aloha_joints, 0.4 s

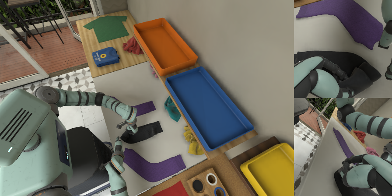R joints 40 57 -53 141 60 -62 34, 328 -60 828, 6 16 -98, 38 91 18, 0, tips 28 65 79, 24 93 102, 5 34 54. L joints 54 16 -38 100 104 -139 72, 409 13 817, -45 28 -85, -53 68 51, 11, tips 13 -27 105, 18 -50 105, 3 -52 105. Torso joints 194. Base. Camera 403 -276 1696, 21 46 -86, 91 -40 1
[0.936, 0.287, -0.662, 1.744, 1.818, -2.420, 1.262, 0.13, 0.013, -0.027, 0.105, 0.018, -0.050, 0.105, 0.003, -0.052, 0.105, 0.691, 0.995, -0.917, 2.468, 1.055, -1.090, 0.602, 0.00, 0.028, 0.065, 0.079, 0.024, 0.093, 0.102, 0.005, 0.034, 0.054, 0.194, 0.000, 0.000, 0.000]

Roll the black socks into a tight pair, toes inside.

[1.122, 0.271, -0.799, 1.468, 2.047, -2.451, 1.353, 0.10, 0.013, -0.029, 0.104, 0.017, -0.049, 0.105, 0.003, -0.050, 0.105, 0.691, 0.995, -0.917, 2.468, 1.055, -1.089, 0.601, 0.00, 0.028, 0.065, 0.079, 0.024, 0.092, 0.101, 0.005, 0.034, 0.054, 0.194, 0.000, 0.000, 0.000]
